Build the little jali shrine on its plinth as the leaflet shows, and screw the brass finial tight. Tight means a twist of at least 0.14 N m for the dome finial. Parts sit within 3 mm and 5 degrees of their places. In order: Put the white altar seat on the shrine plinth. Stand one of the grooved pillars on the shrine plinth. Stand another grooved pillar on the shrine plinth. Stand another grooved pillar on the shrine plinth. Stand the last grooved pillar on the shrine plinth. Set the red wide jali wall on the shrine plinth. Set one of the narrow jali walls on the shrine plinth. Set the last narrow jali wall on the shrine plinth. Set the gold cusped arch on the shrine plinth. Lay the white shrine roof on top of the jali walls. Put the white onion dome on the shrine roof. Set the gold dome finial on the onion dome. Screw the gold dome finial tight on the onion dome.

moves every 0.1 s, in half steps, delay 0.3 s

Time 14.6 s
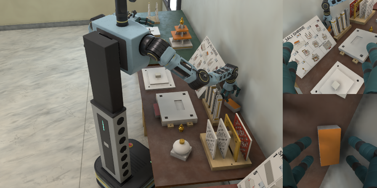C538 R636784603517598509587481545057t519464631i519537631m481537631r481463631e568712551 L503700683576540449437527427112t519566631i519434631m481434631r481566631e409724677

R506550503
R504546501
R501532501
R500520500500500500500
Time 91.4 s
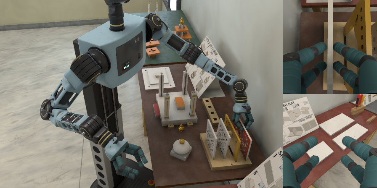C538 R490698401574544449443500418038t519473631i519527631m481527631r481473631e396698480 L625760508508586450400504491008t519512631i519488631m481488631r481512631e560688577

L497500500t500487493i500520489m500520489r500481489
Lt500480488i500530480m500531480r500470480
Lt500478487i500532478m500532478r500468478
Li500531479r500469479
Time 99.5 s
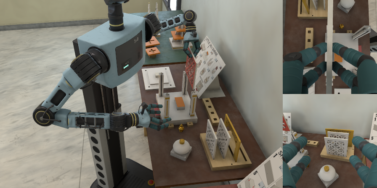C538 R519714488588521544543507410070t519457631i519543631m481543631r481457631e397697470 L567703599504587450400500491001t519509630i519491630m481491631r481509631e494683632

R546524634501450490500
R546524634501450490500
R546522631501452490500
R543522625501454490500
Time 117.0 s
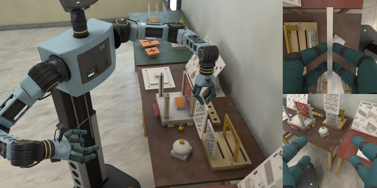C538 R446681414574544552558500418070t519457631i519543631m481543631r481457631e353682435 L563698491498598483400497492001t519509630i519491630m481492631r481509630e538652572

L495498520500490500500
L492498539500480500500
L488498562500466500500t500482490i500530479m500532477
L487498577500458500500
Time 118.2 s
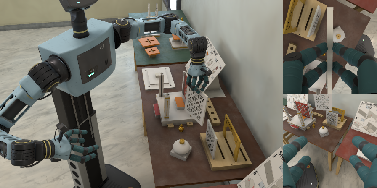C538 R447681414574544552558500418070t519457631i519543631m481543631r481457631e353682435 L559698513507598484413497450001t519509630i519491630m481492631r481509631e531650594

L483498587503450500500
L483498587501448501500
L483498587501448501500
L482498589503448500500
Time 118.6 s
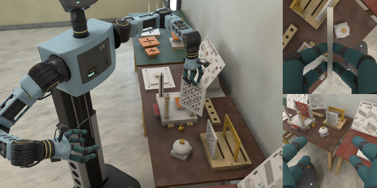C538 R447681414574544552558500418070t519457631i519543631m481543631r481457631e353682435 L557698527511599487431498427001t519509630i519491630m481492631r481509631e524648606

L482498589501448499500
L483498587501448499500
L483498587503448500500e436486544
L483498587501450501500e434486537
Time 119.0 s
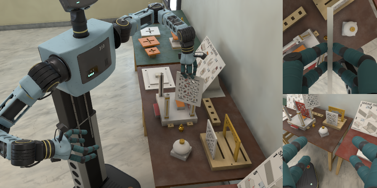C538 R447681414574544552558500418070t519457631i519543631m481543631r481457631e353682435 L554698543515599492458499409001t519509630i519491630m481492631r481509631e511643618

L483498587501450501500
L484502583501452501500
L486516566503462500500
L490530547501472499500
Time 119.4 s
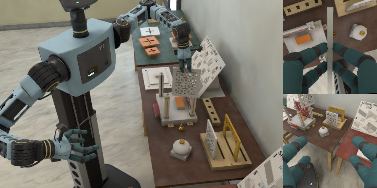C538 R447681414574544552558500418070t519457631i519543631m481543631r481457631e353681435 L552698556517598496483499401001t519509630i519491630m481492631r481509631e503641623

L493528526
hold
L499506504
hold
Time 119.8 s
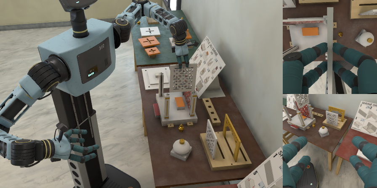C538 R446681414574544552558500418070t519457631i519543631m481543631r481457631e353681435 L550700567517599501506500400001t519509630i519491630m481492631r481509631e494639627

hold
hold
hold
hold
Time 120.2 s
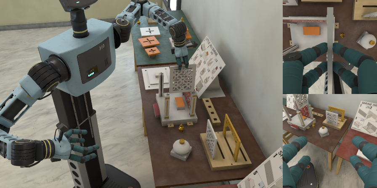C538 R447681414574544552558500418070t519457631i519543631m481543631r481457631e353681435 L550702569517598501509500400001t519509630i519491630m481492631r481509631e493638628

L499498499
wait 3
L494510497501500501500
L491520498503500503500i500530480m500532478r500468478
L493524496
L496522499
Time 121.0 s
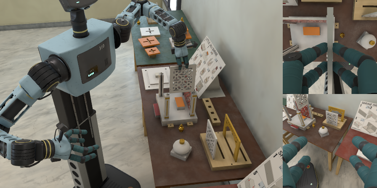C538 R447681414574544552558500418070t519457631i519543631m481543631r481457631e353681435 L550702569517598501509500400001t519509630i519491630m481492631r481509631e493638627

L497520500
L497518503
L497514500
L497506500
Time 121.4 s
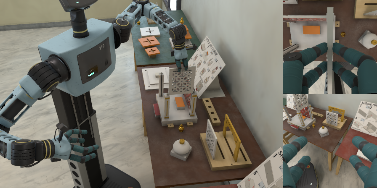C538 R447681414574544552558500418070t519457631i519543631m481543631r481457631e353681435 L549706568516599503509501400001t519509630i519491630m481492631r481509630e495638627

hold
hold
L499526501
L499554501
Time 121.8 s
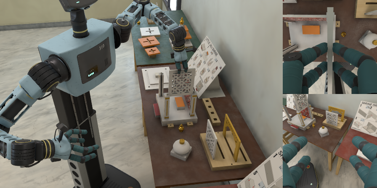C538 R447681414574544552558500418070t519457631i519543631m481543631r481457631e353681435 L549708568516599503509501400001t519509630i519491630m481492631r481509630e495638627

L499584501
L499600501
L499610501
L496614502
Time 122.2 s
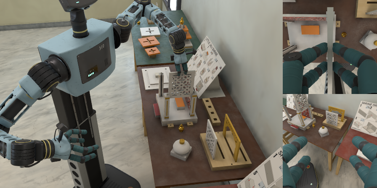C538 R446681414574544552558500418070t519457631i519543631m481543631r481457631e353681435 L549713568516599503509501400001t519509630i519491630m481492631r481509630e496638626

L496614502
L496612502
L496598502
L496580502
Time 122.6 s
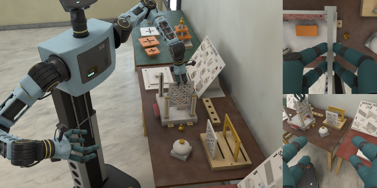C538 R447681414574544552558500418070t519457631i519543631m481543631r481457631e353681435 L549734568516599503509501400001t519509630i519491630m481492631r481509630e504642623

L496558502
L496542502
L497524500
hold
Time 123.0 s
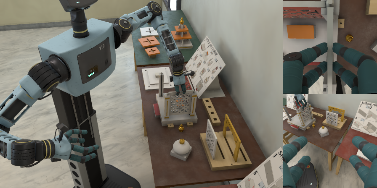C538 R447681414574544552558500418070t519457631i519543631m481543631r481457631e353681435 L549748568516599503509501400001t519509630i519491630m481492631r481509630e510646619

hold
hold
hold
L499502501t500486493i500523486m500525485r500475485
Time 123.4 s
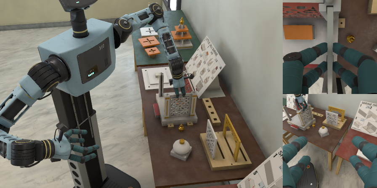C538 R446681414574544552558500418070t519457631i519543631m481543631r481457631e353681435 L549751568516599503509501400003t519510630i519490630m481491631r481510631e511648618

L499500501t500495498i500508496m500509496r500491496
Lt500501500i500499500m500499500r500501500
Lt500503500i500497500m500497500r500503500
Lt500505500i500496500m500495500r500505500
hold
Lt500502500i500497500m500496500
Lt500502500i500497500m500497500r500503500
Lt500502501i500497501m500497500
hold
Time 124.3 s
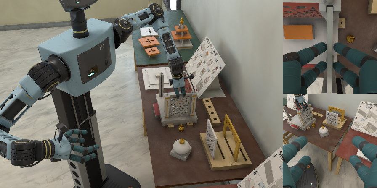C538 R447681414574544552558500418070t519457631i519543631m481543631r481457631e353681435 L549751568516599503509501400011t519514630i519487630m481486631r481514631e511648618

hold
L499474501
L499452501
L499436501
L497438500
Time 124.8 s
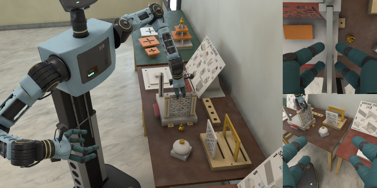C538 R447681414574544552558500418070t519457631i519543631m481543631r481457631e353681435 L549751568516599503509501400017t519516631i519484631m481483631r481517631e511648618

L497456500
hold
hold
hold
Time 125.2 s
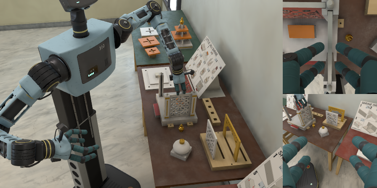C538 R447681414574544552558500418070t519457631i519543631m481543631r481457631e353681435 L549742568517599502509501400017t519517631i519484631m481483631r481517631e507644621

hold
L499498501
L505498494500506500500
L520498483497516500500
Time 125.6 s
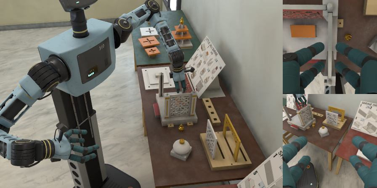C538 R447681414574544552558500418070t519457631i519543631m481543631r481457631e353681435 L549740568516599503509501400017t519517631i519484631m481483631r481517631e507643621

L538496470494528500500
L557496457493538499500
L570492447490544499500
L578490441489548498500
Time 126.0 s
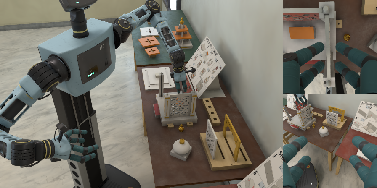C538 R446681414574544552558500418070t519457631i519543631m481543631r481457631e353681435 L551740566516599500502500400017t519517631i519484631m481483631r481517631e508644620

L579486437486548495500
L580482435485548492500
L577476432481548491500
L577472430480546490500e535516464
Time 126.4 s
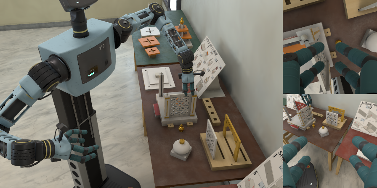C538 R447681414574544552557500418070t519457631i519543631m481543631r481457631e353681435 L562739558515599492480495402017t519517631i519484631m481483631r481517631e513647617

L576468428478546488500e535512461
L574466427477544487500e533512460
L567468426474542484500e533508460
L561472426471540484500e528516460
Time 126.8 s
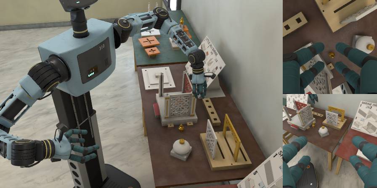C538 R447681414574544552557500418070t519457631i519543631m481543631r481457631e353681435 L577735545515596476451486414017t519517631i519484631m481483631r481517631e520651610

L549482425468538485500e525520461
L532498423468538485500e522524461
L515516424471540484500
L498528425475542483500t500501500
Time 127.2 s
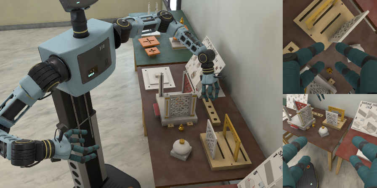C538 R447681414574544552558500418070t519457631i519543631m481543631r481457631e353681435 L587730532514590459431479430017t519516631i519484631m481483631r481517631e526654603

L488536427478542480500
L482540430480542477500
L480544436482540473500
L480546442483540471500
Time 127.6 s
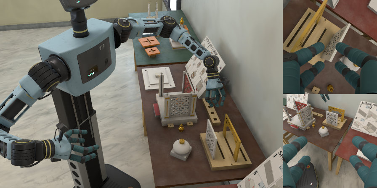C538 R447681414574544552557500418070t519457631i519543631m481543631r481457631e353681435 L589733521511582444417476449017t519517631i519484631m481483631r481517631e528657598

L479550449484538470500
L478554456484536467500
L478554464486530468500
L482550475487524472500
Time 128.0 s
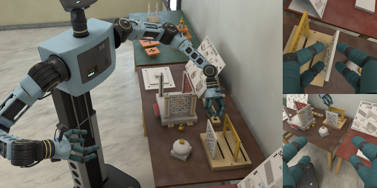C538 R447681414574544552558500418070t519457631i519543631m481543631r481457631e353681435 L586740510508575434405485472018t519517631i519484631m481483631r481517631e529664592

L485538487492516479500
hold
hold
hold
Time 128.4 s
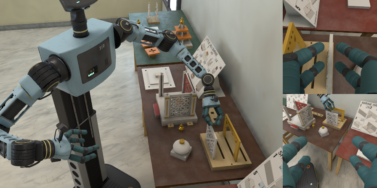C538 R447681414574544552558500418070t519457631i519543631m481543631r481457631e353681435 L583749503508568427401501490018t519517631i519484631m481483631r481517631e527674587

hold
hold
L500516497
L501532496
L501544493499500499500
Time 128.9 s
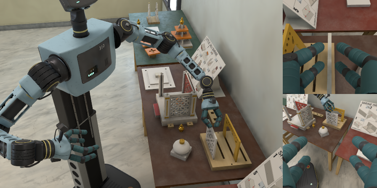C538 R447681414574544552558500418070t519457631i519543631m481543631r481457631e353681435 L583750503509567426400503491018t519517631i519484631m481483631r481517631e527675587

L503548494
L501546493
L500542494
L498530496
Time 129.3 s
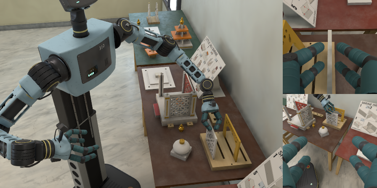C538 R447681414574544552558500418070t519457631i519543631m481543631r481457631e353681435 L584756502509567426400504491018t519517631i519484631m481483631r481517631e526680582

L499518499
hold
hold
L499500501
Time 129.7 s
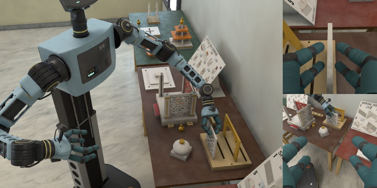C538 R447681414574544552558500418070t519457631i519543631m481543631r481457631e353681435 L584762501509567426400504491018t519517631i519484631m481483631r481517631e525683578

Lt500495500i500505500m500505500r500496500
hold
Li500505500m500505500r500496500
Lt500495500i500505500m500505500r500496500
Lt500495500i500505500m500505500r500496500
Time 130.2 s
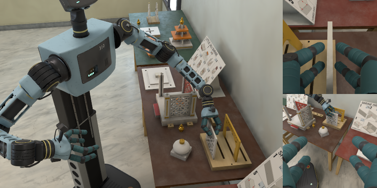C538 R447681414574544552558500418070t519457631i519543631m481543631r481457631e353681435 L584762501509567426400504491014t519515631i519485631m481485631r481515631e525684577

Lt500495500i500505500m500505500r500496500
Lt500501500i500500499m500501500r500498501
Lt500491496i500514493m500513494r500488495
Lt500483491i500526485m500525486r500476487
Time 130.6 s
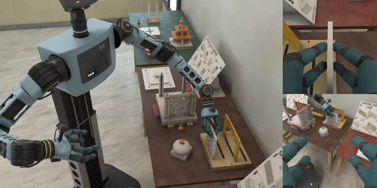C538 R447681414574544552558500418070t519457631i519543631m481543631r481457631e353681435 L584762501509567426400504491006t519511632i519489632m481489632r481511632e525684577

Lt500477486i500534477m500533477r500468478
Lt500478487i500533478m500532478r500469479
Lt500479488
Lr500470480
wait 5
L497498500e489518498
Le479530497
Le473538494
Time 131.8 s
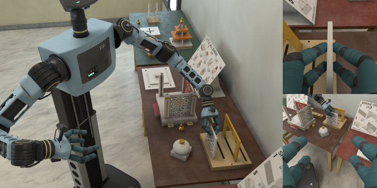C538 R447681414574544552558500418070t519457631i519543631m481543631r481457631e353681435 L584762501509567426400504491001t519509630i519491631m481491631r481509630e525684577

Le471538490
Le470538486
Le468540482
Le468538476
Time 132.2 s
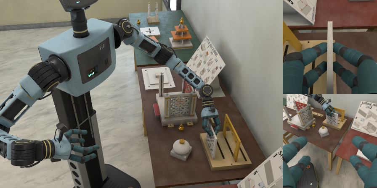C538 R447681414574544552558500418070t519457631i519543631m481543631r481457631e353681435 L584762501509567426400504491001t519509630i519491631m481491631r481509630e521689577

Le469536472
hold
hold
hold
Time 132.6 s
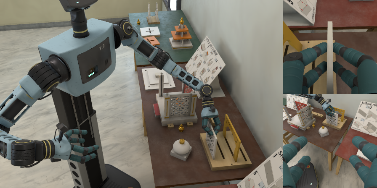C538 R447681414574544552558500418070t519457631i519543631m481543631r481457631e353681435 L584762501509566426400504491001t519509630i519491631m481491631r481509630e516695574

L499498501
hold
hold
L499478501e496504507
